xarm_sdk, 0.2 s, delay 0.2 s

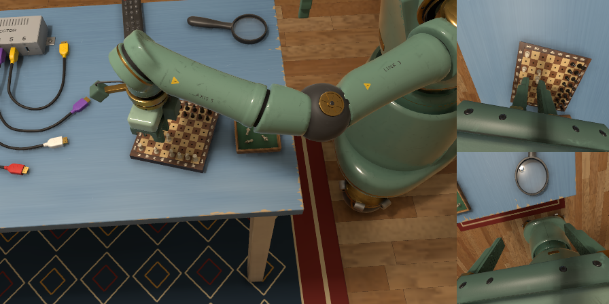R 409 54 914, 0 0 -100, 0 -100 0, 110. L 702 329 846, 0 0 -100, -29 -96 0, 16. Camera 583 780 1600, -1 -47 -88, -100 6 -2
right.set_servo_cartesian([408.6, 53.9, 914.2, 179.9, 0.1, -0.1])
right.set_gripper_position(850)
left.set_servo_cartesian([701.9, 328.9, 845.7, 179.9, -0.1, -16.6])
left.set_gripper_position(126)

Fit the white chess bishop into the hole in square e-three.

right.set_servo_cartesian([408.8, 54.0, 914.1, 179.9, 0.1, -0.1])
left.set_servo_cartesian([716.8, 345.8, 835.6, 179.8, 0.0, -16.6])
